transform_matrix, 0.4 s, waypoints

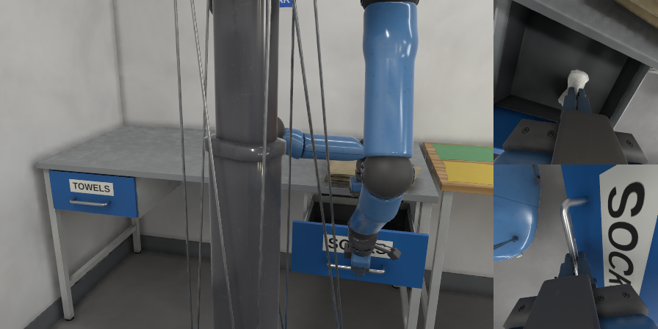R 263 -118 632, 46 21 -86, 78 37 51, 12. L 436 -40 738, 18 7 -98, 59 -81 5, 6. Base. Camera -849 -611 1319, 74 61 -30, 64 -77 0
right matrix: -0.422 0.780 0.462 0.263 0.907 0.367 0.208 -0.118 -0.007 0.507 -0.862 0.632; gripper: 0.012
left matrix: 0.787 0.590 0.182 0.436 0.587 -0.806 0.072 -0.040 0.189 0.051 -0.981 0.738; gripper: 0.006
base: 0.000 0.000 0.000

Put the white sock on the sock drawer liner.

right matrix: -0.417 0.787 0.455 0.259 0.909 0.363 0.205 -0.120 -0.003 0.499 -0.867 0.631; gripper: 0.000
left matrix: 0.785 0.583 0.211 0.428 0.586 -0.809 0.055 -0.012 0.203 0.080 -0.976 0.709; gripper: 0.005
